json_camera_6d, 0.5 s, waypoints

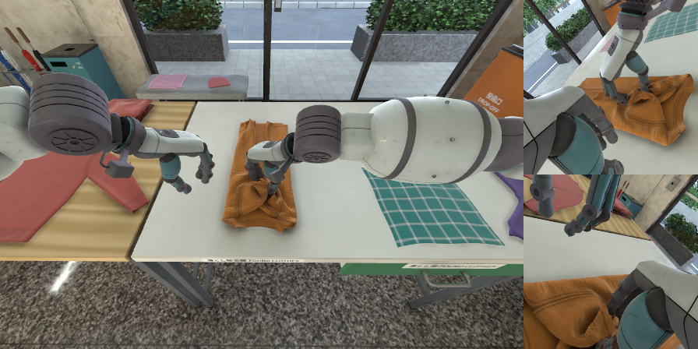R 6 23 577, -1 66 75, -67 -56 49, 39, tips 22 29 154, 30 88 155, 6 88 155. L -163 16 488, 0 67 74, -67 55 -50, 26, tips 21 -35 153, 30 -82 155, 6 -81 154. Base. Head 0 48. Camera 1275, 0 -67 -74
{"right": {"position": [0.006, 0.023, 0.577], "rotation": [-0.744, 0.498, -0.446, -0.668, -0.560, 0.489], "gripper": 0.039, "thumb": [0.022, 0.029, 0.154], "index": [0.030, 0.088, 0.155], "middle": [0.006, 0.088, 0.155]}, "left": {"position": [-0.163, 0.016, 0.488], "rotation": [0.742, 0.496, -0.450, -0.670, 0.551, -0.497], "gripper": 0.026, "thumb": [0.021, -0.035, 0.153], "index": [0.030, -0.082, 0.155], "middle": [0.006, -0.081, 0.154]}, "base": [0.000, 0.000, 0.000], "head": [0.003, 0.838]}

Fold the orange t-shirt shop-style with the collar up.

{"right": {"position": [0.012, 0.001, 0.538], "rotation": [-0.744, 0.498, -0.446, -0.668, -0.558, 0.491], "gripper": 0.004, "thumb": [0.024, 0.055, 0.148], "index": [0.030, 0.068, 0.151], "middle": [0.006, 0.074, 0.152]}, "left": {"position": [-0.131, 0.031, 0.487], "rotation": [0.742, 0.498, -0.450, -0.671, 0.550, -0.497], "gripper": 0.027, "thumb": [0.021, -0.035, 0.153], "index": [0.030, -0.082, 0.155], "middle": [0.006, -0.082, 0.154]}, "base": [0.000, 0.000, 0.000], "head": [0.003, 0.838]}
